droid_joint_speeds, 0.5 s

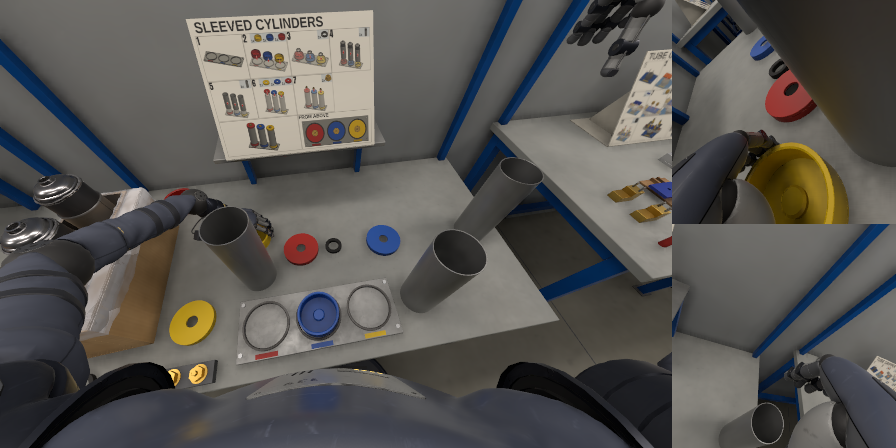R joints 124 63 -81 99 83 -102 46, 500 -360 1289, 0 0 -100, 97 -26 0, 96, tips 15 -12 123, 21 106 124, 4 106 125, -13 107 122, -28 104 102. L joints 55 47 -83 61 121 -53 -88, 541 293 727, 1 0 -100, -17 98 0, 96, tips 15 22 118, 21 -113 120, 4 -108 125, -13 -107 121, -28 -104 102. Torso joints 703. Base. Head 0 55. Camera 122 0 1404, 57 0 -82, 0 -100 0

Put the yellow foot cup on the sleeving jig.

[0.00, 0.00, 0.00, 0.00, 0.00, 0.00, 0.00, 0.00, 0.000, 0.000, 0.000, 0.000, 0.000, 0.000, 0.000, 0.000, 0.000, 0.000, 0.000, 0.000, 0.000, 0.000, 0.000, 0.06, 0.05, -0.05, 0.08, 0.01, 0.01, 0.05, 0.00, 0.001, -0.029, 0.011, 0.000, 0.015, 0.006, 0.000, 0.009, 0.000, 0.000, 0.000, 0.000, 0.000, -0.002, -0.002, -0.002, 0.000, 0.000, 0.000, 0.00, 0.00]
